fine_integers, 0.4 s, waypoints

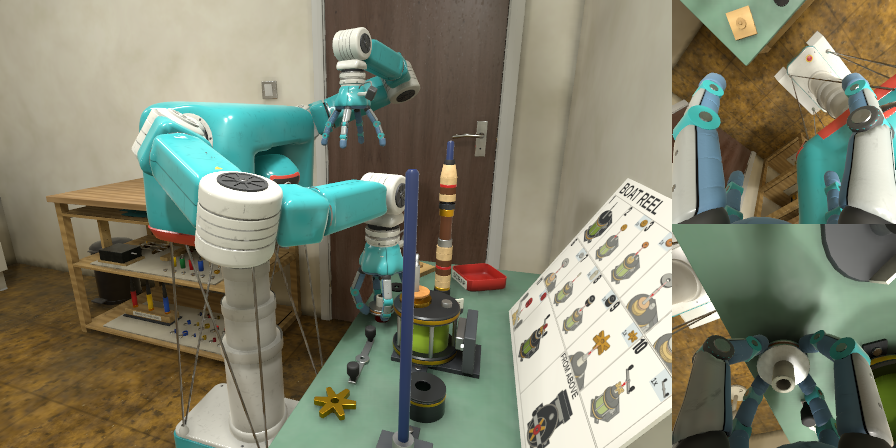R 413 -193 26, 0 -1 -100, 43 -90 0, 42, tips 0 -28 123, 28 0 123, 0 27 123, -28 0 123. L 275 84 307, 0 0 -100, 0 -100 0, 126, tips 0 73 123, 73 0 123, 0 -73 123, -73 0 123. Base. Camera 560 -841 372, -33 91 -27, 94 33 -2
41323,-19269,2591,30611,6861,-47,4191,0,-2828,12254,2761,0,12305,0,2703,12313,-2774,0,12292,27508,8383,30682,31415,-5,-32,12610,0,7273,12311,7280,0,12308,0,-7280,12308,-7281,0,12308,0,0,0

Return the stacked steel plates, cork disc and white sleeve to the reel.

40462,-23532,14157,30618,6857,-41,2763,0,-2210,12133,1757,0,11978,0,1638,11986,-1774,0,11966,27476,8391,30697,31414,-5,-13,12610,0,7274,12311,7281,0,12307,0,-7281,12308,-7280,0,12308,-3,0,1
